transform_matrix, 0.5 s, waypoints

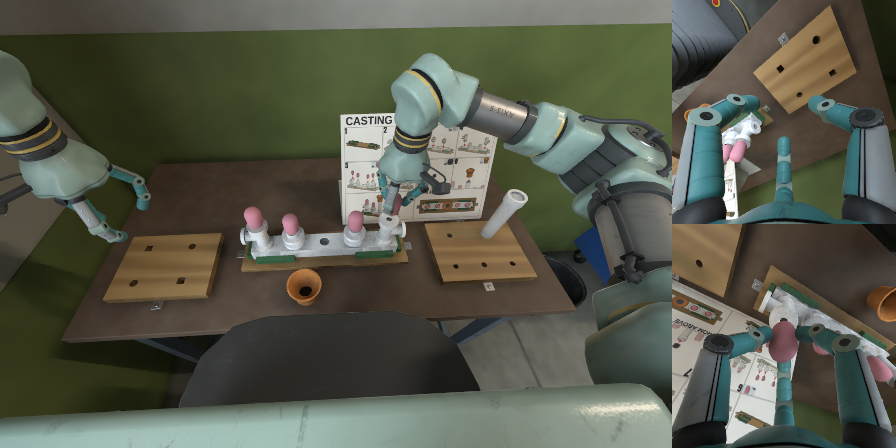R 470 -147 195, 0 0 -100, 0 100 0, 30, tips 0 -23 146, 20 11 146, -20 11 146. L 400 371 254, 0 0 -100, 11 99 0, 63, tips 0 40 146, 34 -19 146, -34 -20 146. Base. Head -3 53. Camera 100 -2 612, 60 -3 -80, -5 -100 0
right matrix: -1.000 0.004 0.005 0.470 0.004 1.000 0.000 -0.147 -0.005 0.000 -1.000 0.195; gripper: 0.030; thumb: 0.000 -0.023 0.146; index: 0.020 0.011 0.146; middle: -0.020 0.011 0.146
left matrix: -0.994 0.113 -0.001 0.400 0.113 0.994 -0.001 0.371 0.001 -0.001 -1.000 0.254; gripper: 0.063; thumb: 0.000 0.040 0.146; index: 0.034 -0.019 0.146; middle: -0.034 -0.020 0.146
base: 0.000 0.000 0.000
head: -0.046 0.922

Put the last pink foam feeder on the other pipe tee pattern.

right matrix: -1.000 0.004 0.005 0.470 0.004 1.000 0.000 -0.148 -0.005 0.000 -1.000 0.180; gripper: 0.015; thumb: 0.000 -0.020 0.144; index: 0.015 0.010 0.145; middle: -0.016 0.010 0.145
left matrix: -0.994 0.113 -0.001 0.400 0.113 0.994 0.001 0.371 0.001 0.000 -1.000 0.254; gripper: 0.062; middle: -0.034 -0.019 0.146
head: -0.045 0.923
